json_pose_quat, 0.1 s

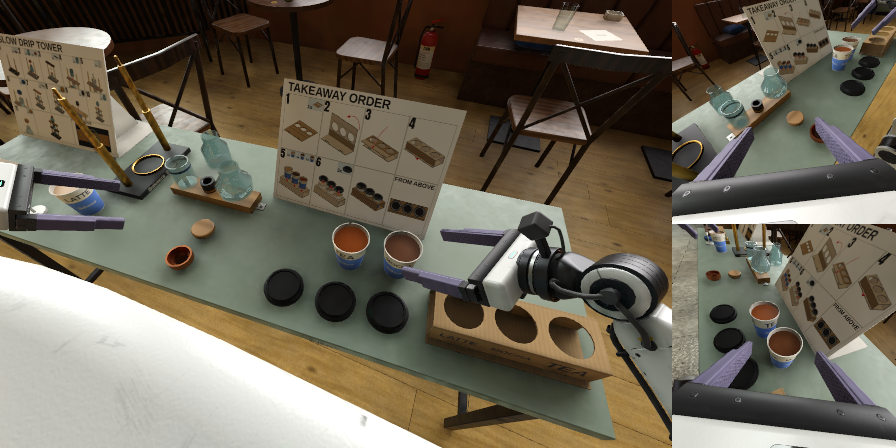R 470 -23 127, 31 71 -63, 92 -40 0, 113. L 326 605 145, 64 -50 -58, -61 -79 0, 110. Base. Head 23 52. Camera 140 29 576, 57 24 -78, 39 -92 0
{"right": {"position": [0.470, -0.023, 0.127], "rotation": [0.237, -0.756, -0.494, -0.358], "gripper": 0.113}, "left": {"position": [0.326, 0.605, 0.145], "rotation": [0.151, 0.840, -0.287, 0.435], "gripper": 0.110}, "base": [0.000, 0.000, 0.000], "head": [0.398, 0.902]}

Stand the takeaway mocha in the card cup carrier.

{"right": {"position": [0.470, -0.023, 0.128]}, "left": {"position": [0.323, 0.645, 0.141], "rotation": [0.113, 0.862, -0.219, 0.444]}, "head": [0.396, 0.901]}
